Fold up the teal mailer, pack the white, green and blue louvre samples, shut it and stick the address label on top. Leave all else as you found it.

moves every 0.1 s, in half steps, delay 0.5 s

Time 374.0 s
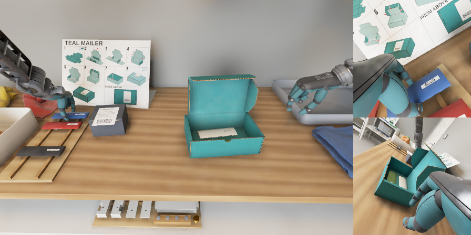C533 R596583390474597505405474518014t515527624i515567625m507543574r490540566e652473437 L388607424500600500501500400026t515481624i515424625m506456569r490460561e399486350

L541428490
L562432480500496500500e475422487
L580450465500492500500
L590470457503490499500
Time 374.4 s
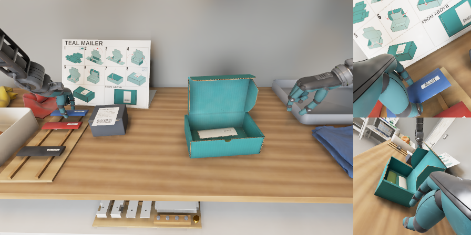C533 R596583390474597505405474518014t515527624i515567625m507543574r490540566e652473437 L389601424500600500501500400026t515481624i515424625m506456567r490459559e396479348

L597488447503490499500
L597496447502488501500
L594498448500488500500
L595500446501488498500
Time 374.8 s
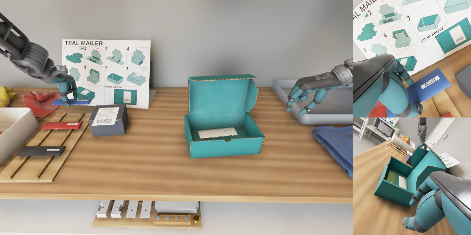C533 R596583390474597505405474518014t515527624i515567625m507543574r490540566e652473437 L400587420499600500504500400026t515481624i515424625m506456567r490459559e391464346

L596500444501488498500
L597500447502488501500
L597498447502490501500
L595498446500490500500e536536466
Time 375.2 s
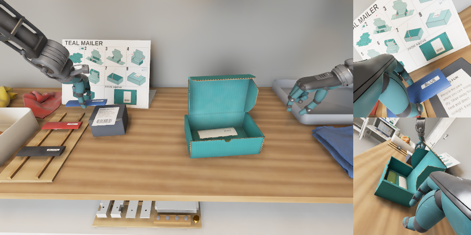C533 R596583390474597505405474518014t515527624i515567625m507543574r490540566e652473437 L420585409499600501513502401026t515481624i515424625m506456567r490459559e392463342

L593498445500488500500
L596500444502488501500
L597498447503488499500t501494500
L595498446501488498500
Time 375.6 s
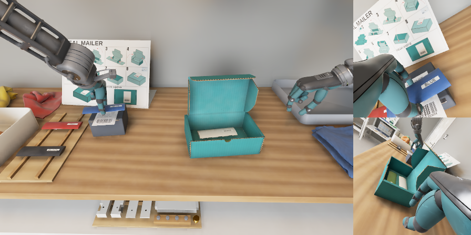C533 R596583390474597505405474518014t515527624i515567625m507543574r490540566e652473437 L440585397499600503521503402026t515481624i515424625m506456567r490459559e396469338

L595498446500488500500
L597500447502490501500
L598500452502492501500
L599500458
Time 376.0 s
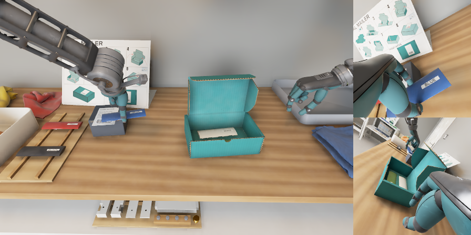C533 R596583390474597505405474518014t515527624i515567625m507543574r490540566e652473437 L460584386499600504530504405026t515481624i515424625m506456567r490459559e406477330

L603502470500502500500
L608504482503508499500
L608506497503514499500
L607508505502518501500e571542504
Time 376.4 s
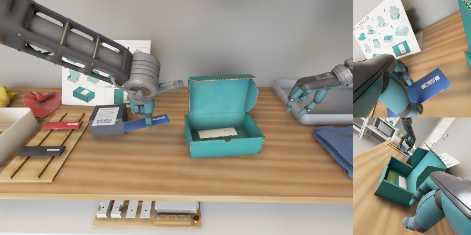C533 R596583390474597505405474518014t515527624i515567625m507543574r490540566e652473437 L480584375498600505537505407026t515481625i515424625m506456567r490459559e420485322

L608510513502520501500
L605510516503522499500
L599508515501522498500
L590508514501522498500
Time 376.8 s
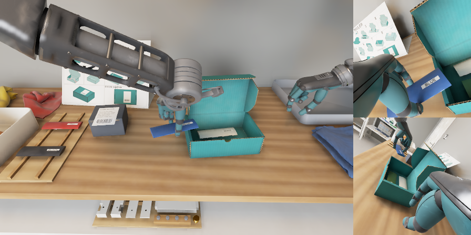C533 R596583390474597505405474518014t515527624i515567625m507543574r490540566e652473437 L503585370498600506532506406026t515481625i515424625m506456567r490459559e436493318

L574506510501518498500
L551504508500512500500
L526502504500506500500
hold
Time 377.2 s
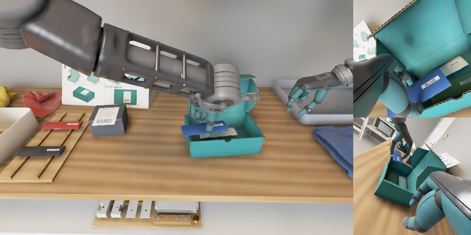C533 R596583390474597505405474518014t515527624i515567625m507543574r490540566e652473437 L525587373498600508518508402026t515481625i515424625m506456567r490459559e451500320

L500500500
hold
L501502503
L500510519
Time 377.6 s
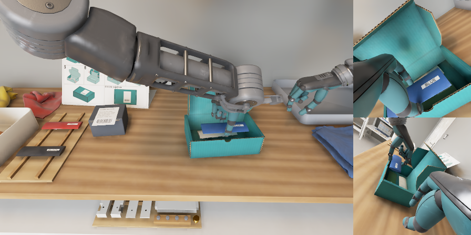C533 R596583390474597505405474518014t515527624i515567625m507543574r490540566e652473437 L537588375499600508509509401026t515481625i515424625m506456567r490459559e459503322

L501522540e508520521
L499544554493500500500e515528533
L498562556487500499500
L499568544487500499500
L499560532491500499500
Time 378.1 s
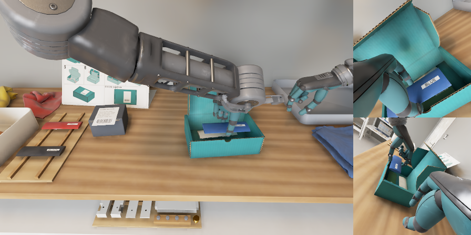C533 R596583390474597505405474518014t515527624i515567625m507543574r490540566e652473437 L537588375499600508508508401026t515481625i515424625m506456567r490459559e459504322

L498546518
L499530506
L497516501
Lt501496499i500504499
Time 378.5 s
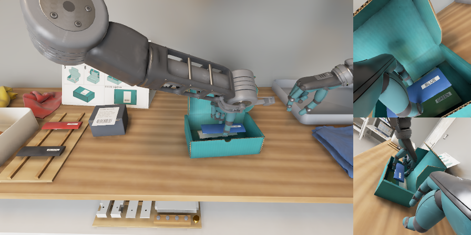C533 R596583390474597505405474518014t515527624i515567625m507543574r490540566e652473437 L537598386500600503508503400026t515481625i515424625m506456567r490459559e463510330

Lt500499500i500501500
Lt500501500i500499500
Lt500503500i500497500
Lt500505500i500495500
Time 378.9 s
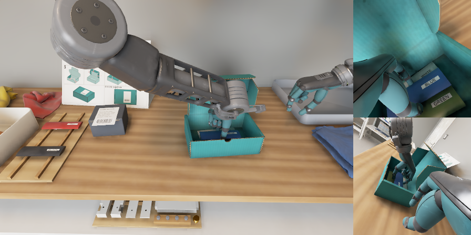C533 R596583390474597505405474518014t515527624i515567625m507543574r490540566e652473437 L536607389500600500508500400026t515481625i515424625m506456567r490459559e466512333

Lt500504500
hold
hold
hold
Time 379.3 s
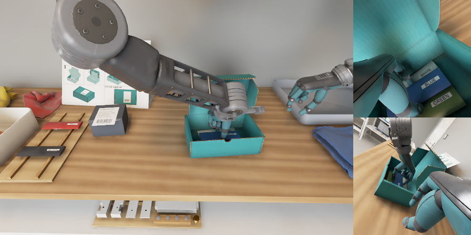C533 R596583390474597505405474518014t515527624i515567625m507543574r490540566e652473437 L536607389500600500508500400027t515482625i515423625m506456567r490459559e466512333

hold
R491494506496510502500 L500480496
R483490513491520506500 L503456488
R475486517489526507500 L504434472507500500500t500502500i500501500m500500503r500501502
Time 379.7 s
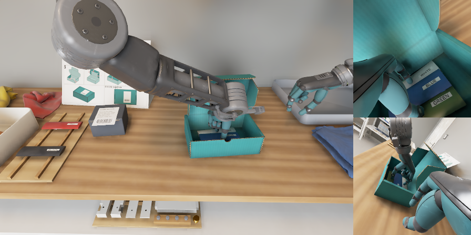C533 R596583390474597505405474518014t515527624i515567625m507543574r490540566e652473437 L536607389500600500508500400034t515486625i515419625m506456567r490459559e466512333

R473484521488530509500 L502424459514502500500t500501500m500500505r500501504e470474465
R472482523488532509500 L496426439513508501500m500500506r500501505e457470464
R470482521486532510500 L484438427509514501500t500499500m500500505r500500505
R470482521486532510500 L454452434506516501500t500495499i500505500m500500502r500500502
R470482521486532510500 L423464454504516500500t500496500m500500501r500500501
